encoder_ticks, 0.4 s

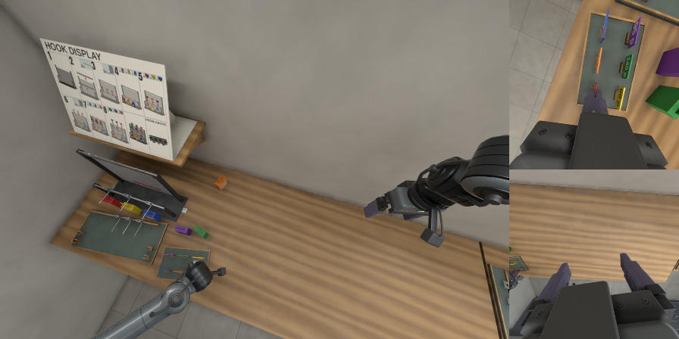R joints -34 127 24 125 -60 16 148, 391 -348 428, 0 0 -100, 0 -100 0, 94. L joints -15 37 -48 110 11 -88 133, 205 247 65, 1 34 -94, 100 -2 0, 2. Torso joints 633. Head 4 62. Camera 224 4 947, 47 3 -88, 7 -100 0
1663,3497,2325,3469,1367,2232,3732,94,1873,2469,1507,3305,2172,1044,3564,2,633,2092,2752

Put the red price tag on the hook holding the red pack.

1662,3497,2324,3469,1367,2231,3732,94,1803,2430,1744,3352,2083,980,3409,0,634,2092,2752
